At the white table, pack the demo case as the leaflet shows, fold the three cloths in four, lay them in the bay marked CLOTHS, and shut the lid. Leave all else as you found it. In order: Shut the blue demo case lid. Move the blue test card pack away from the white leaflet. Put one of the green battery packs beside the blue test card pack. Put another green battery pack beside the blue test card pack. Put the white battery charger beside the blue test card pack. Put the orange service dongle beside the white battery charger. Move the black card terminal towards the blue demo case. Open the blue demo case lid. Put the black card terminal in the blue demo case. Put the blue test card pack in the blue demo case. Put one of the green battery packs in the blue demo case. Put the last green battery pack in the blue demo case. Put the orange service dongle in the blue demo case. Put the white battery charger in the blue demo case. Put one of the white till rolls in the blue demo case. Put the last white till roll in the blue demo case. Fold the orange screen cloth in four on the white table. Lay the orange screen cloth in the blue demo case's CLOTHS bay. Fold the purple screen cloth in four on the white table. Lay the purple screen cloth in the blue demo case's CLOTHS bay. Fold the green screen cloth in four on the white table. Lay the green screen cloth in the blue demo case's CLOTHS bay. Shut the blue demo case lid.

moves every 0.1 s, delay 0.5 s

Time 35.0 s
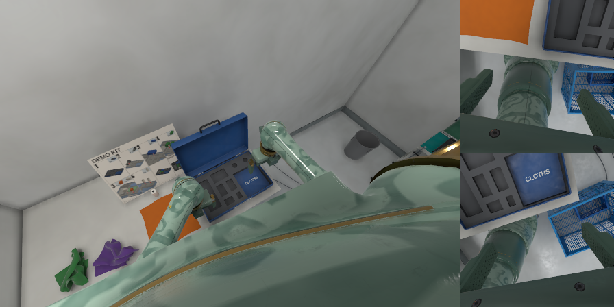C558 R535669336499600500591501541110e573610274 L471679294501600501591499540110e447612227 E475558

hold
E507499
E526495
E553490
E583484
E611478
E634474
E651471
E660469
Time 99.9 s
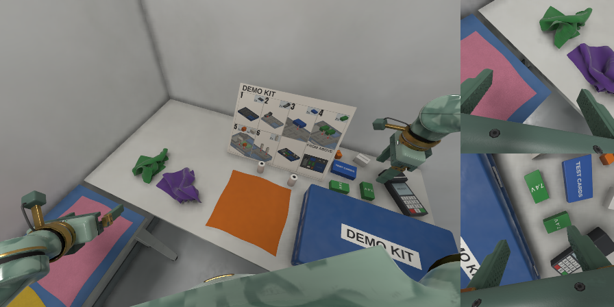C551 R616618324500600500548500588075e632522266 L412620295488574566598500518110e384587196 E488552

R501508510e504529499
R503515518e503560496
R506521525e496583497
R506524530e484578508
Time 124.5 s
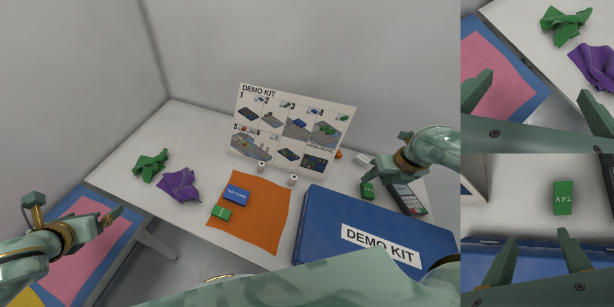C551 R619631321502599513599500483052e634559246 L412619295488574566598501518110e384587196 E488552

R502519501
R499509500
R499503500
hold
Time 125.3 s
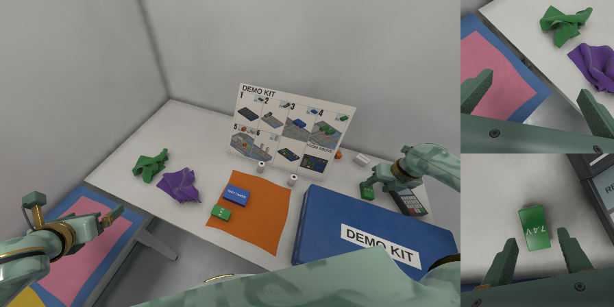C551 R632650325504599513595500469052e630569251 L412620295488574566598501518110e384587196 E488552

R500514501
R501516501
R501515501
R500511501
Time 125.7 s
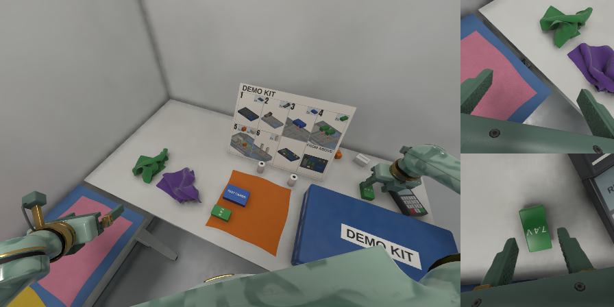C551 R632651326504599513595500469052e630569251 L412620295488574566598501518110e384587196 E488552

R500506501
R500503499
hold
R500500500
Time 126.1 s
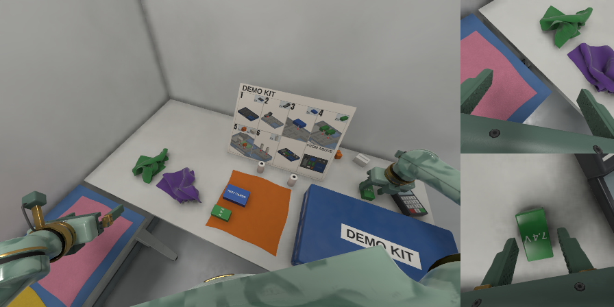C551 R632657326504599513595500469052e628574252 L412620295488574566598501518110e384587196 E488552

hold
R500499500500501500497
R500499500
R500500500500500500497
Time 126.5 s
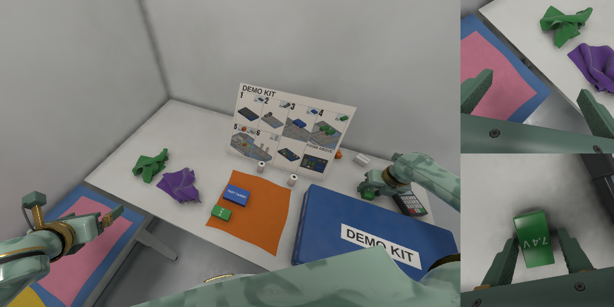C551 R633660326504599513595500469052e626577253 L412620295488574566598501518110e384587196 E488552

hold
R500499500500500500497
R500499500
R500500500500500500497
hold
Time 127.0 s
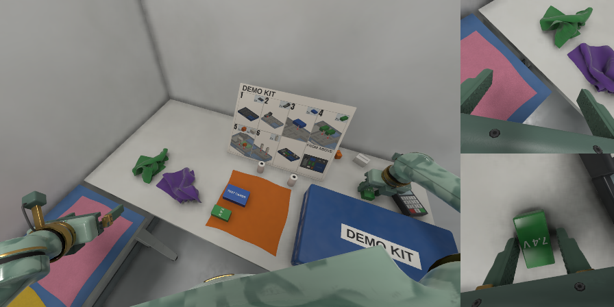C551 R633660326504599513595500468045e626577253 L412620295488574566598501518110e384587196 E488552

R500500500500500500497
hold
R500499499500500500497
hold
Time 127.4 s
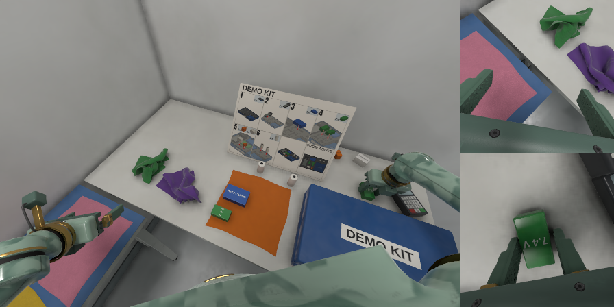C551 R633660326504599513595500468039e626577253 L412620295488574566598501518110e384587196 E488552

R500499500500500500497
hold
hold
R500493500
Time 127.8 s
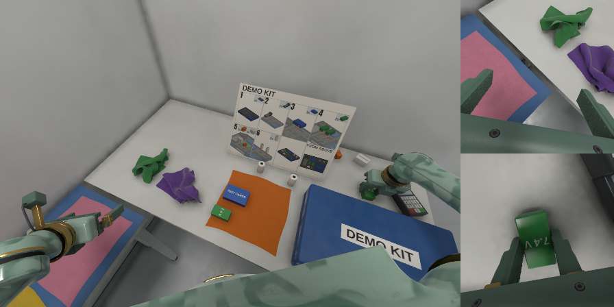C551 R633660326504599513595500468036e626577253 L412620295488574566598501518110e384587196 E488552

R500484500
R499473499
R498462498500499500500
R493458496500497500500e514469493
R487458494500494500500e511473490
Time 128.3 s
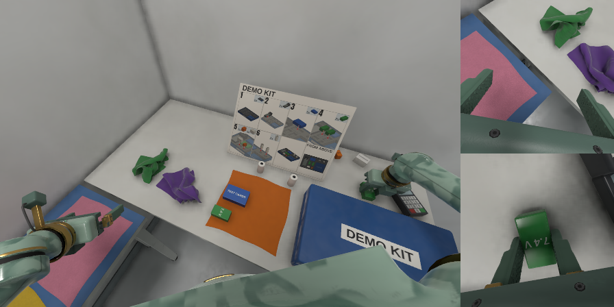C551 R632660326504599513595500468036e626577253 L412620295488574566598501518110e384587196 E488552

R481462491500492500500e507483488
R476468489500490500500e504491486
R470479488500487500500e502496489
R464489487499485501500e500501493
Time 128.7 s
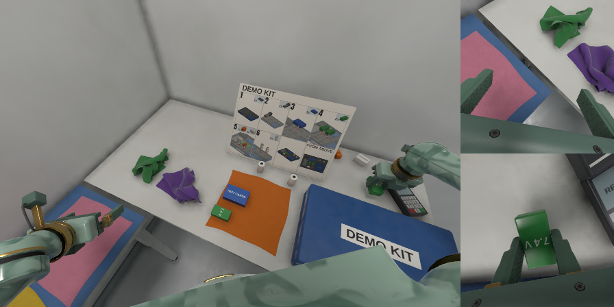C551 R632647326505599513595500469036e631567251 L412620295488574566598501518110e384587196 E488552

R461496487499484500500e500501497
R460499487500483500500
R459500486500483501500
R458499486500483501500
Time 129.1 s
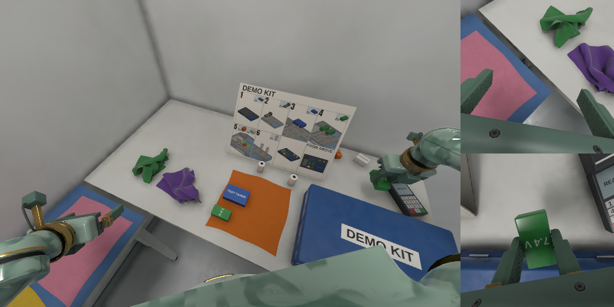C551 R623631322503599515598499482036e634559246 L412620295488574566598501518110e384587196 E488552

R458499486499483500500
R458500487499483500500
R457500488500483501500e500485526
R458500487500483501500e498496522
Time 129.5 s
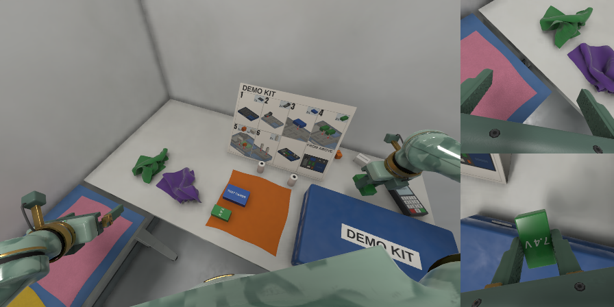C551 R605630316499599514600499507036e634559244 L412620295488574566598501518110e384587196 E488552

R460499486500484500500e493520512
R459500486500483500500e488538506
R458501488500483501500e482545506
R457502489500484501500e478546508
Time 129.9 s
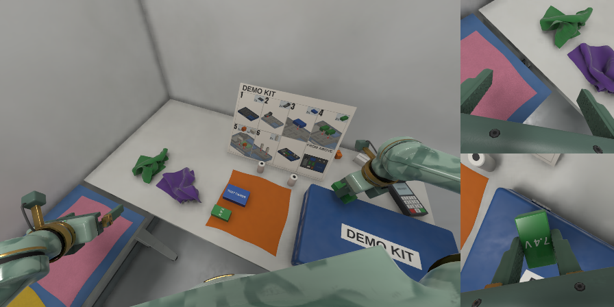C551 R586630310496599513594500533036e635555250 L412620295488574566598501518110e384587196 E488552

R456505491500486501500e472546511
R456508493500488500500e468544513
R456509495500488500500e465540515
R456510495500488500500e463535514
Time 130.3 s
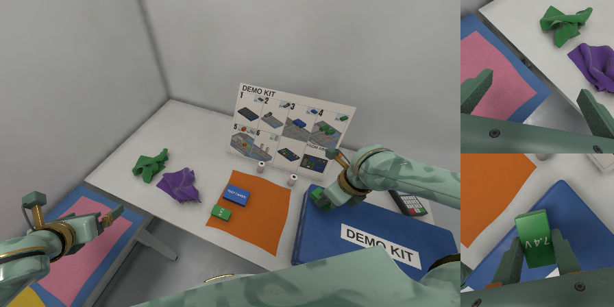C551 R568630305493599512582499557036e632562257 L412620295488574566598501518110e384587196 E488552

R456511495499489500500e462531513
R456511496500489501500e461527512
R455511495500489501500e460524511
R457511495500489500500e461520509
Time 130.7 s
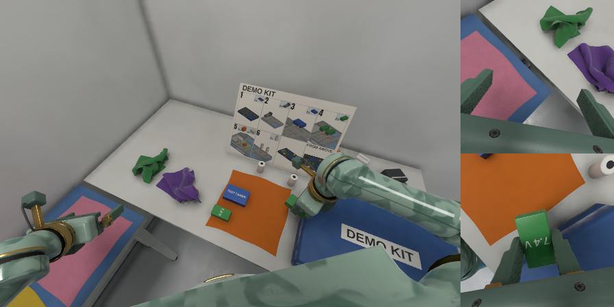C551 R548633301490599510568500573036e620583261 L412620295488574566598501518110e384587196 E488552

R462515496500490500500e465516504
R470520497500492501500
R482528497500495501500
R492534498
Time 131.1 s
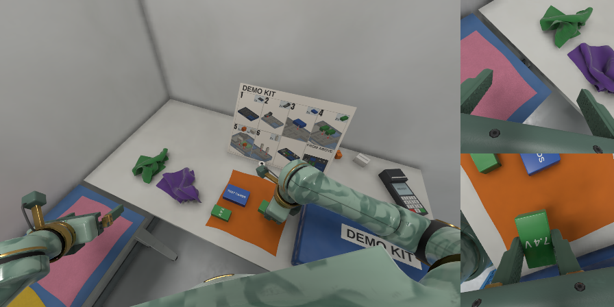C551 R529638299488599508554500584036e603597268 L412620295488574566598501518110e384587196 E488552

R498531499
R501523500
R502515500
R501507500
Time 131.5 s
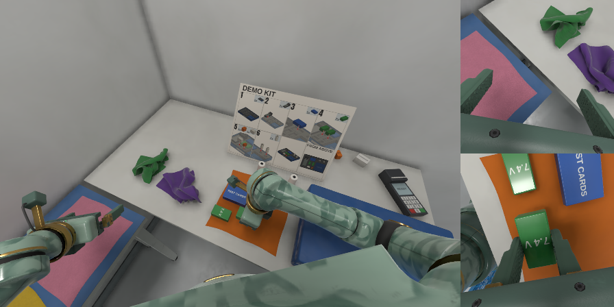C551 R514645298488599506543500591036e587605270 L412620295488574566598501518110e385587196 E488552

R501502500500500500500
hold
hold
R500500500500500500516
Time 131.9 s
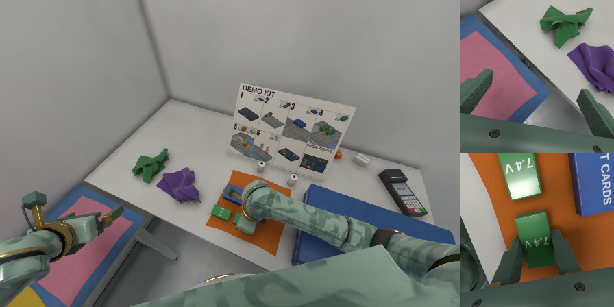C551 R512658298487599506541500591036e585607267 L412620295488574566598501518110e384587196 E488552

hold
hold
hold
hold
hold
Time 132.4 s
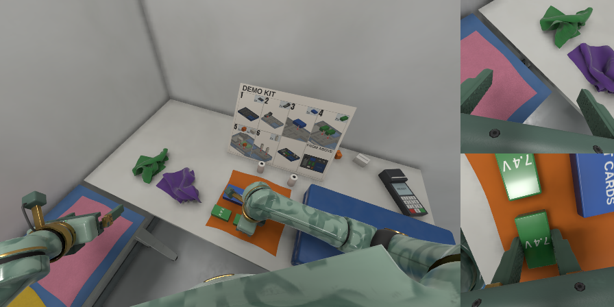C551 R512660298487599506541500591036e586607266 L412620295488574566598501518110e384587196 E488552

R500493499
R500484499
R501473500
R503465501500501500500
R511466502500504500500
R521471504501508500500
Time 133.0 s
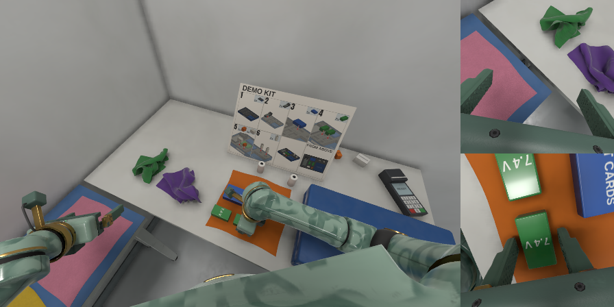C551 R512660298487599506541500591052e585607266 L412620295488574566598501518110e384587196 E488552

R531479506501512501500
R539485507501516501500e533486491
R542488508501517501500e535484488
R543489508501517501500e537479488
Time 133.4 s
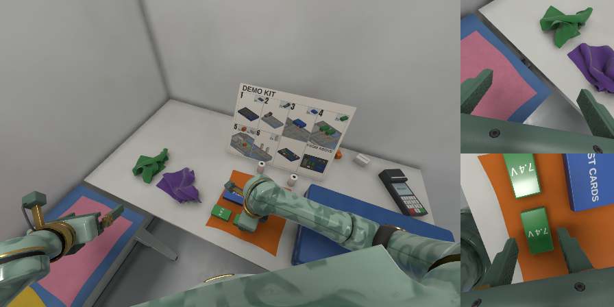C551 R512648298487599506542500591052e586606269 L412620295488574566598501518110e384587196 E488552

R543489508501517501500e537475487
R544488508501517501500e536472486
R543488508501517501500
R542489508501517501500
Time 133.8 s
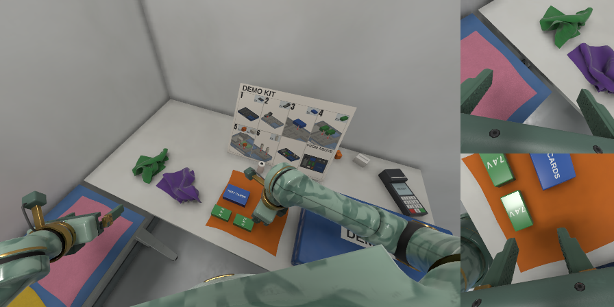C551 R525638300487599510557499582052e597601268 L412620295488574566598500518110e384587196 E488552

R541491509502517501500
R539492511502516500503
R537495514503516500500e517471490
R535498517504517500500e513477489
